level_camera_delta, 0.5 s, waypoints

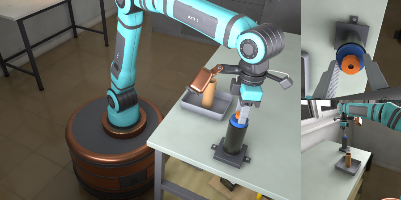R 259 513 579, 0 100 1, -14 1 -99, 39. Camera 686, 0 62 78, 100 1 0

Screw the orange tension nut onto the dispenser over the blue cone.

R500500500500353500500
